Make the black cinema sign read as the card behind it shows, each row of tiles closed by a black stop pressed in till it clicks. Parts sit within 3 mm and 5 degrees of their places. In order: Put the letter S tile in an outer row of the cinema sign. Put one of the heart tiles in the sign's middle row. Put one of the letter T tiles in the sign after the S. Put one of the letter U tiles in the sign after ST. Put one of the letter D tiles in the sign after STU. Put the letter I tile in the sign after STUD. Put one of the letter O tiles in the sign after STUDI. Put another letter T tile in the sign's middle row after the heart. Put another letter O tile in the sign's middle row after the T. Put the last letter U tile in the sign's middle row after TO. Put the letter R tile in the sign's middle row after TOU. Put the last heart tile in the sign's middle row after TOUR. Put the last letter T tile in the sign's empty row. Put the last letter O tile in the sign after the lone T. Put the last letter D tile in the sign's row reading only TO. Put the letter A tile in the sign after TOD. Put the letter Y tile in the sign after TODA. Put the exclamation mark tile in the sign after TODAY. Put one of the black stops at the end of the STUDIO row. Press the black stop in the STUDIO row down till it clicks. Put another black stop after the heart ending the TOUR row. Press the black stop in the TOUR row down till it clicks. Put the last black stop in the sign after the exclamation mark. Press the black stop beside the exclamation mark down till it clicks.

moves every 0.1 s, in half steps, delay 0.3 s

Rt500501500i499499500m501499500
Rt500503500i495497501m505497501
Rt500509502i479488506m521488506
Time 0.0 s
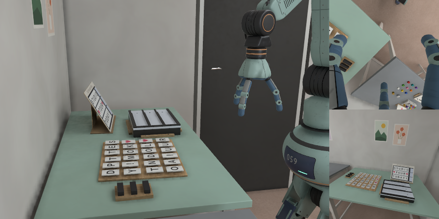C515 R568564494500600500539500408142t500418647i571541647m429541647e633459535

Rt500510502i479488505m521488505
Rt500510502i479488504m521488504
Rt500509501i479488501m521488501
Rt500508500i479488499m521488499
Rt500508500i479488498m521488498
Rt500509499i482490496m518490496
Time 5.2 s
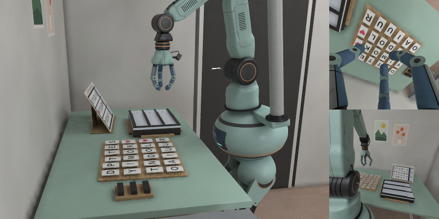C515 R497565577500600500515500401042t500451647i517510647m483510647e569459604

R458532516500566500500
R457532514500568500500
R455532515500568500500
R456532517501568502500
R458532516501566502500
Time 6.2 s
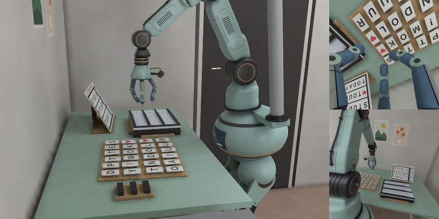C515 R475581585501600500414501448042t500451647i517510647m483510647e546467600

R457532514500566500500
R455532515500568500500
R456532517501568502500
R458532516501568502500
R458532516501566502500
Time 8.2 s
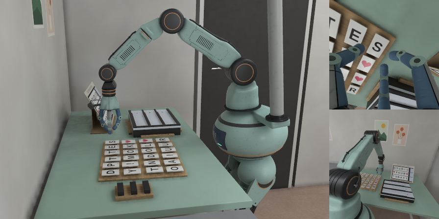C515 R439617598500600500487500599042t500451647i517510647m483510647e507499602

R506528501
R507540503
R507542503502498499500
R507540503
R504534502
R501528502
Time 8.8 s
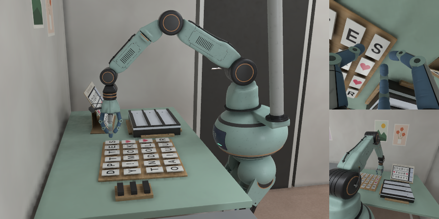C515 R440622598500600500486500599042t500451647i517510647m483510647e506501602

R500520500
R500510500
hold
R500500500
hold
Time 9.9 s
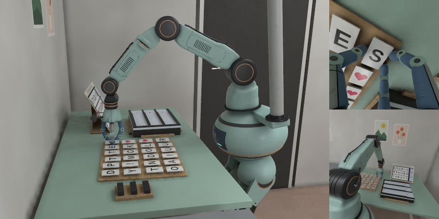C515 R441631598500600501486500599039t500456647i517510647m483510647e503506602

Rt500508498i500497499
Rt500508498i499495499m500495499
Rt500508498m501495498
hold
hold
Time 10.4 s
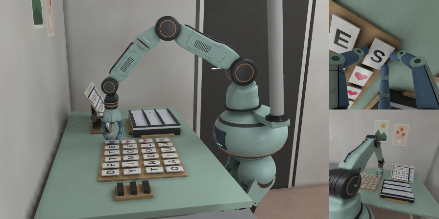C515 R441631598500600501486500599038t500459647i517511647m483511647e503506602

R500482500
R501462502
R503438508
R504422521
R511430550
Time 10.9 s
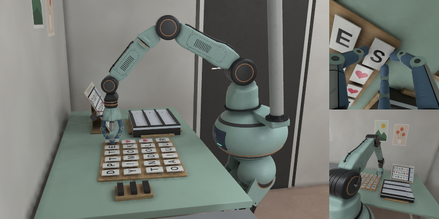C515 R441628598500600501486500599038t500459647i517511647m483511646e503505602

R515448578497500499500
R517472596
R517490603494498499500
R519500602
R520500604497500499500
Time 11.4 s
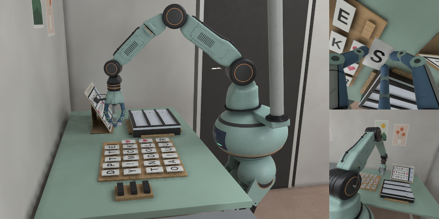C515 R444612614500600499486501599038t500459647i517511647m483511646e511493610

R519500602497500499500
R518500605497498499500
R517500603499498498500
R519500602499500498500
R519500602497500499500
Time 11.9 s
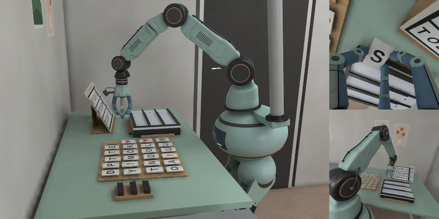C515 R448611639500600495485505599038t500459647i517511647m483511646e513492622

R519500607497498499500
R518500605497498499500
R518500605497500499500
R519500602496500498500
R519502602496498498500
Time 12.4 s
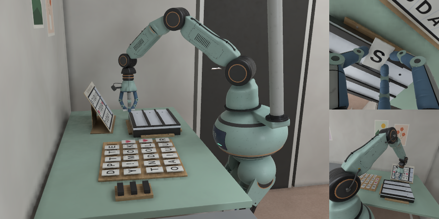C515 R454611671501600492483509598038t500459647i517511647m483511646e515497640

R516506599497498499500
R516512587
R512522559
R505528530
R501518509
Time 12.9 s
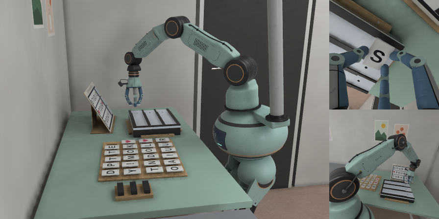C515 R458612695502599488483512598038t500459647i517511647m483511646e516505653

hold
R500500500
hold
R500502500
R498512501
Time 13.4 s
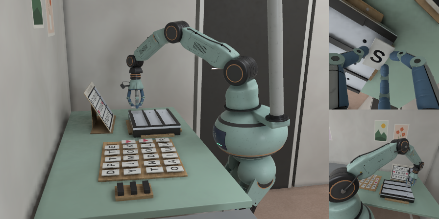C515 R460617701502599488483512598038t500459647i517511647m483511646e516511658

R498522501498498501500
R498524501
R498518501
R498514501
R500512500
hold
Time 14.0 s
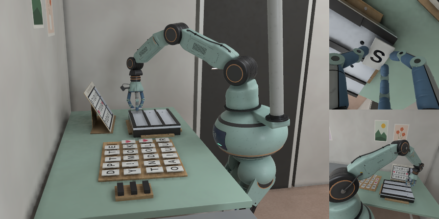C515 R459620701502599488482513598038t500459647i517511647m483511646e515514659

hold
hold
Rt500493500i500498499m500498500
R500500500499500498500t500492501i500498500
Rt500492501
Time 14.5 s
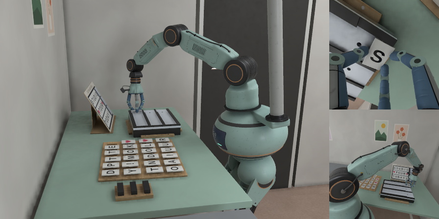C515 R459623701502599488482512598038t500459647i517511647m483511646e514515659

Rt500494500
Rt500498499
Rt500501499
hold
hold
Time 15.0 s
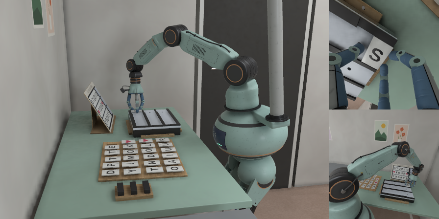C515 R459623701503599487482513597042t500450646i517509647m483509646e514516660

hold
R500492500
R499484498
R502488489502502499500
R505496475
R507498460500500500500
R510500449
R510500446
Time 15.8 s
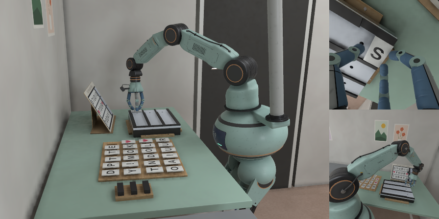C515 R460621700503599488482513598042t500451646i517509647m483509646e515514659

R508500447
R507500460
R505500471
R505502485
R501500494
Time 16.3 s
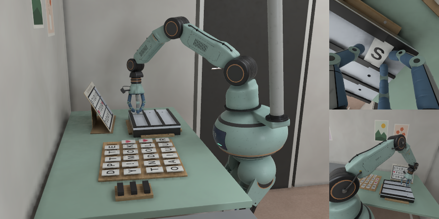C515 R462620688503599488482512598042t500451646i517509647m483509646e515505652

R500500500
hold
R500498500
R500484500
R500468493
R496460464
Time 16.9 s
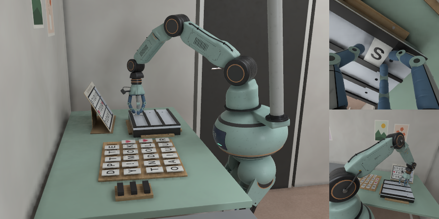C515 R463620684503599488482513598042t500451646i517509647m483509646e515503649

R490464433
R487478411503500501500
R485490400503502501500
R484498398503502501500
R485500395503500501500
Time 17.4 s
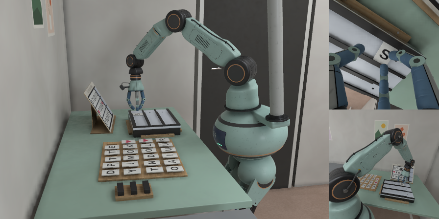C515 R461613676503599488482512598042t500451646i517509647m483509646e517497644

R486500397503500501500
R486500397503502501500
R485500395503502501500
R485500395
R484498398501500502500
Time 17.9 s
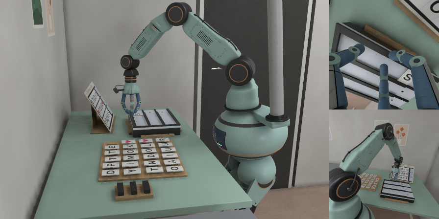C515 R457612646502600492483508598042t500451646i517509647m483509646e516489626

R484500398503502501500
R486500397503502501500
R485500395
R485500395501500502500
R486500397503500501500
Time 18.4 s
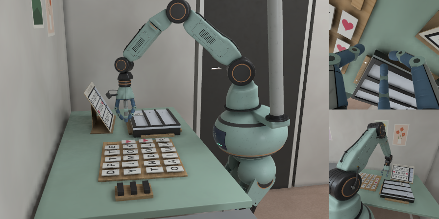C515 R453612618501600495485505599042t500451646i517509647m483509646e515488611

R485500395503502501500
R484500398
R484506398503500501500
R486516402503500501500
R488540419501502502500
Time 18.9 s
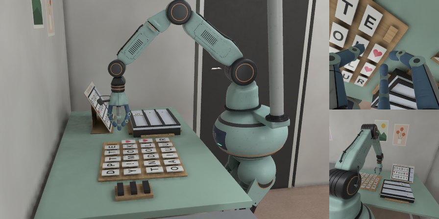C515 R449612590500600498486502599042t500451646i517509647m483509646e514491597

R490560444
R494558473
R497546492
R500524500
hold
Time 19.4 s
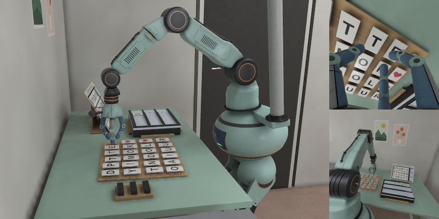C515 R446621569500600500486500599042t500451646i517509647m483509646e508501587

hold
hold
R500512500
R500522500
R500524500
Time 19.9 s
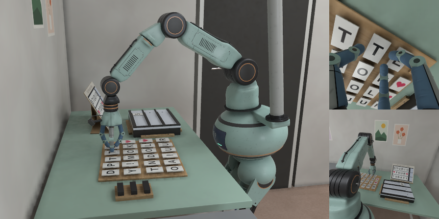C515 R446626569500600500486500599042t500451646i517509647m483509646e507503587

R498518501501498502500
R500512500
hold
hold
hold
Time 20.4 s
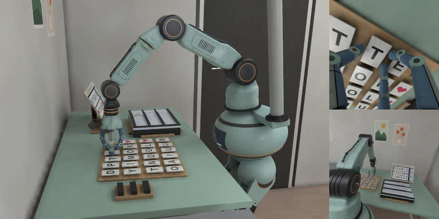C515 R445631569499600500486500599042t500451646i517509647m483509646e506506586

Rt500506500
hold
Rt500506500
Rt500505500
Rt500506500
Rt500506500
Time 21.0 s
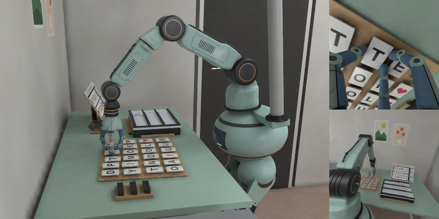C515 R446631569499600500486500599039t500455647i517510647m483509646e506506586

Rt500506499
Rt500507499m500498500
Rt500508498
hold
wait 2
R500482500
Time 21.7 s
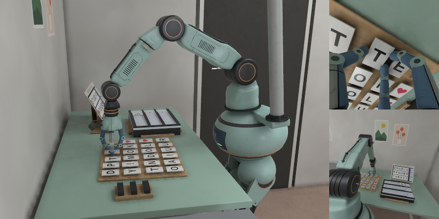C515 R446631569499600500486500599038t500459646i516511647m483511647e506506586

R499460503
R501434513
R504420528
R509430558499500498500
R510454589
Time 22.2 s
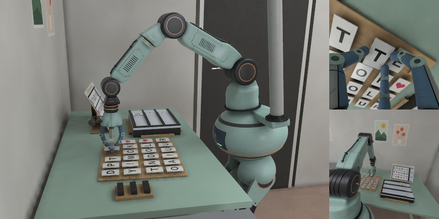C515 R445625569499600500486500599038t500460646i517512647m483511647e507503587

R511478605496500498500
R511494609
R511500609497498499500
R510502608497498499500t500496502
R511500605499500498500t500495502
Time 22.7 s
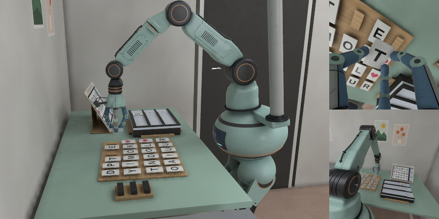C515 R448612590500600498486502599035t500463646i517511647m483510647e513491597

R507500567t500496501
R504500524
hold
R499500498500500500500
Rt500495500i502501500m498502500
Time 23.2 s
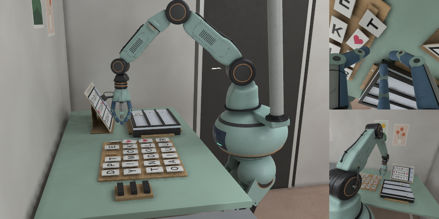C515 R450612613500600496485504599036t500461647i517509647m483509647e514489610

hold
hold
Rt500498500i502501500m498502500
Ri502501500m498502500
Ri502501500m498502500
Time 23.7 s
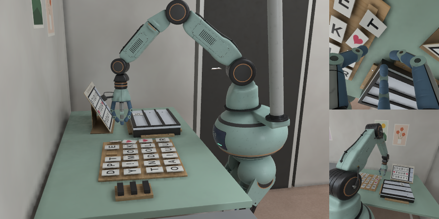C515 R450612613501600496485504599042t500456647i519510647m481510647e514489610

Ri502501500m498501500
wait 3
R507504493500504500500
R514510484502510499500
R520516473503518501500
R528520465503522501500
R530524462504526500500
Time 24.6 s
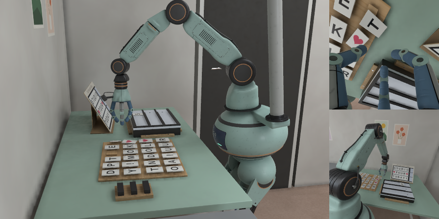C515 R451612612501600496487504599046t500455647i521512647m479512647e514489609

R530528462504528500500
R528532465503524501500
R525534469502516499500
R516534480
R506530491500502500500
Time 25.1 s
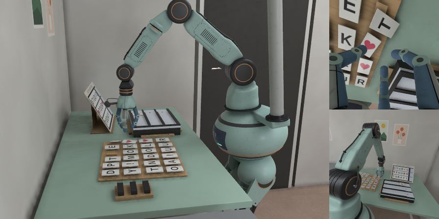C515 R459619603500600500510500600046t500455647i521512647m479512647e515489604

R501518497
R500506500
hold
hold
R500512500
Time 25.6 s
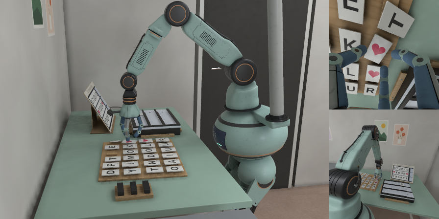C515 R461626599500600500515500599046t500455647i521512647m479512647e513492602

R498522501
R497524499
R500520500
R502512499
hold
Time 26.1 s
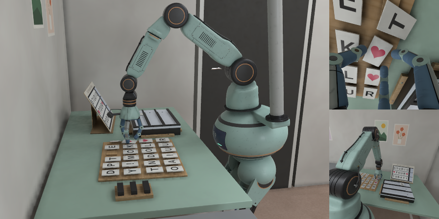C515 R461629599500600500515500599046t500455647i521512647m479512647e511494602

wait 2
Rt500505500
hold
Rt500505500
Rt500506500i500500499
Rt500506500i501501500
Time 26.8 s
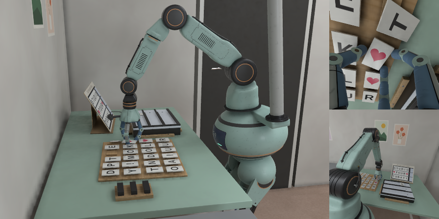C515 R461631599500600500515500599045t500457647i521512647m479512647e510495602

Rt500507499i502500499m500499500
Rt500508498m500497499
Rt500508498i501497499m500496499
Rt500508498i500496500m501495499
hold
hold
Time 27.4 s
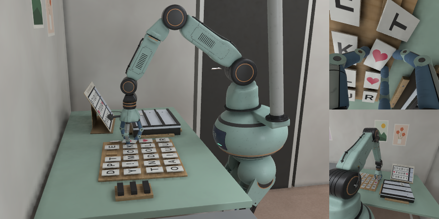C515 R461631599500600500515500599044t500462647i522514646m479514647e510495602

R500482500
R499460503
R502434511
R506422524500498500500
R509430554498496501500
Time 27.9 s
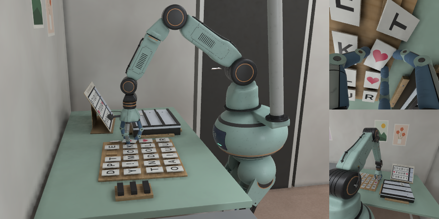C515 R461630599500600500515500599044t500462647i522514647m479514647e511494602

R513452582497494499500
R513476601496490498500
R516492609496488498500
R517500608497490499500
R516500606497490499500
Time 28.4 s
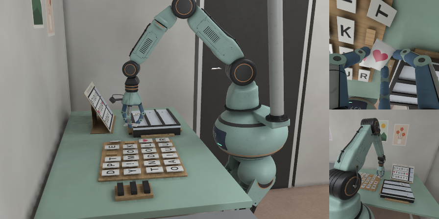C515 R463612613499600498511502599044t500462647i522514647m479514647e521482611

R516500609497490499500
R516500609497490499500
R515500607497490499500
R517500608497492499500
R517500608497492499500
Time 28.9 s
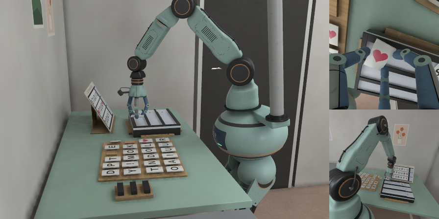C515 R467611640500600495502505600044t500462647i522514647m479514647e522483623

R516500609499490498500
R515500607499490498500
R516500609497490499500
R516500609496488500500
R516502606494486499500
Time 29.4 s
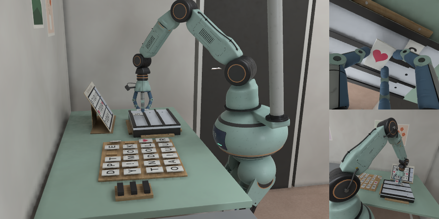C515 R472611669501600491493509599044t500462647i522514647m479514647e523488638

R515514600497490499500
R513528587
R509536554
R501538521
R499524503
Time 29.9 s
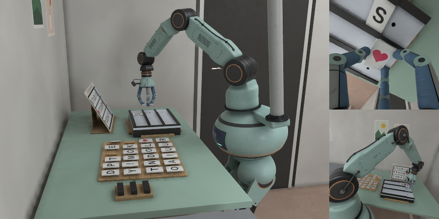C515 R476613697503599487483514598044t500462647i522514647m479514647e523498655

hold
R500500500
hold
hold
R499506498
